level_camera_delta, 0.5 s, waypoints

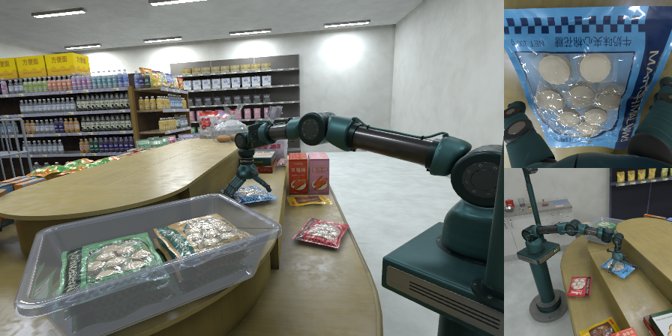R -33 372 1205, -1 100 1, -93 -1 -38, 126, tips 0 -103 125, 35 103 128, 12 103 128, -12 103 128, -35 103 128. Camera 534, -1 20 98, 100 4 0

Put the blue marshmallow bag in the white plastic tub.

R501513500t500500500i500500500m500500500r500500500l500500500
